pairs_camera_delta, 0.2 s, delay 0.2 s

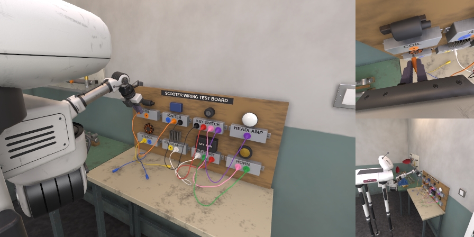R -215 -41 1012, 25 64 73, 88 17 -45, 11. Base. Camera 563, 3 -95 -30

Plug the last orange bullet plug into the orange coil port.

position x=+1 y=+1 z=+2 rotation rx=+0.1 ry=+0.1 rz=+0.1 grip=-11 | base forward=+0 left=+0 turn_left=+0.0
